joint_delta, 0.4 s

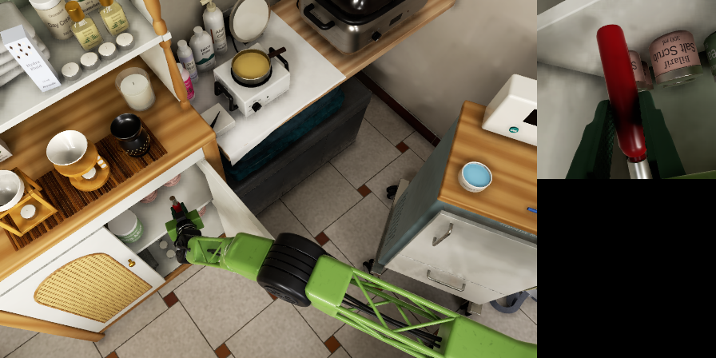R joints -6 88 55 -116 36 -39, 1236 -9 564, 74 -45 -50, 52 85 -1, 25. Torso joints 675. Camera 679 261 1896, 23 -36 -90, -85 -53 -1

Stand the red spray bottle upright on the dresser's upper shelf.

R514558372575463398476
